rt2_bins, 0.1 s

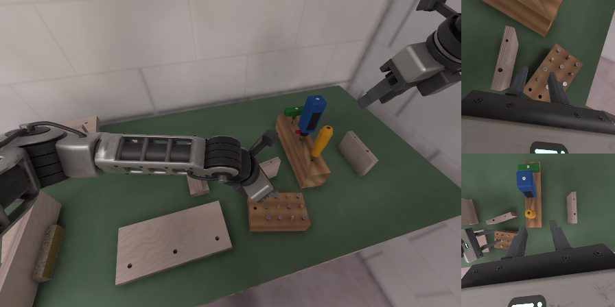R 457 -288 305, 38 13 -92, 33 -94 0, 42. L 378 -91 105, 24 -51 -82, -90 -43 0, 38. Base. Head 0 50. Camera 117 1 537, 64 1 -77, 1 -100 0

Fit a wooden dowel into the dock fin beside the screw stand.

0 128 128 128 128 128 128 157 127 128 126 127 127 128 166 128 128 128 128 128
